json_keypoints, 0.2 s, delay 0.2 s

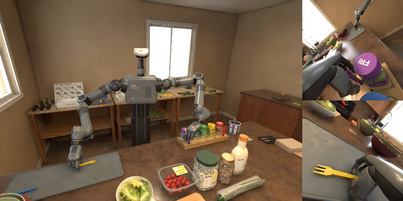R 556 -425 3, 1 1 -100, 100 -4 1, 1, tips 18 34 106, 25 58 108, 6 45 65, -13 42 58. L 438 343 83, 5 -7 -100, -51 85 -9, 21, tips 17 -21 124, 26 -72 125, 6 -44 74, -13 -40 67. Base. Camera 1347 -64 701, -94 11 -32, 12 99 1
{"right": {"points": [555.4, -426.1, 122.7, 545.8, -424.7, 2.6, 567.1, -425.6, 2.8], "thumb": [17.5, 33.8, 106.3], "index": [25.0, 58.4, 107.9], "middle": [5.6, 44.9, 65.0], "ring": [-13.5, 42.4, 58.0]}, "left": {"points": [431.7, 352.4, 202.5, 427.2, 360.9, 81.2, 448.1, 326.1, 84.8], "thumb": [16.6, -20.5, 123.8], "index": [25.8, -72.1, 125.3], "middle": [5.6, -43.7, 74.5], "ring": [-13.1, -40.3, 66.7]}, "base": [0.0, 0.0, 0.000]}

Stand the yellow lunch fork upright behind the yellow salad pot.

{"right": {"points": [555.1, -426.8, 127.4, 545.4, -425.3, 7.3, 565.9, -426.2, 7.4], "thumb": [17.6, 36.1, 106.2], "index": [25.0, 55.5, 107.0], "middle": [5.6, 44.9, 64.9], "ring": [-13.3, 42.1, 58.2]}, "left": {"points": [432.1, 351.7, 242.6, 427.4, 360.3, 121.2, 448.5, 325.3, 124.9], "thumb": [16.6, -21.2, 123.8], "index": [25.7, -72.2, 125.3], "middle": [5.6, -43.7, 74.6], "ring": [-13.3, -40.4, 66.2]}}
